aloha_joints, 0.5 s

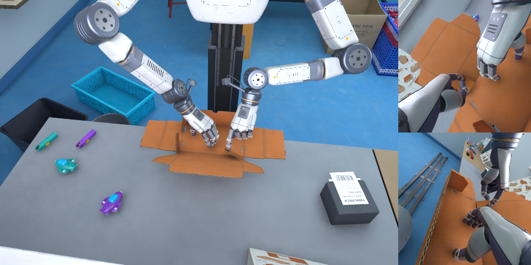R joints 80 21 -146 106 161 23 -80, 355 -43 777, 1 1 -100, 31 95 1, 65, tips 15 6 124, 21 86 126, 3 86 125, -13 87 121, -28 89 109. L joints 29 39 -77 118 7 -72 57, 381 93 821, -4 13 -99, -93 37 9, 0, tips 33 -78 95, 29 -111 121, 5 -40 64, -10 -38 58, -22 -38 55. Torso joints 798. Base. Camera 1093 57 1608, -67 -11 -74, -14 99 -1
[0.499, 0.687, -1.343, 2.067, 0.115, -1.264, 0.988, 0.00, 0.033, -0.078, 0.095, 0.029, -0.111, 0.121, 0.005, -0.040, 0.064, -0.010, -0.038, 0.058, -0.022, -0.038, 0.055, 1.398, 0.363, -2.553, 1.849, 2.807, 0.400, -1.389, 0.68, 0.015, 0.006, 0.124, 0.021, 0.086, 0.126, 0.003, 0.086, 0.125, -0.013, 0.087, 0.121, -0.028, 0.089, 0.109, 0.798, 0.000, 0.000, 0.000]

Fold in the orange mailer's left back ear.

[0.495, 0.674, -1.340, 2.054, 0.104, -1.272, 1.002, 0.00, 0.033, -0.078, 0.095, 0.029, -0.111, 0.122, 0.005, -0.040, 0.064, -0.010, -0.038, 0.058, -0.021, -0.038, 0.055, 1.381, 0.361, -2.553, 1.829, 2.803, 0.392, -1.388, 0.65, 0.015, 0.008, 0.124, 0.021, 0.085, 0.125, 0.004, 0.086, 0.126, -0.013, 0.086, 0.121, -0.028, 0.089, 0.109, 0.798, 0.000, 0.000, 0.000]
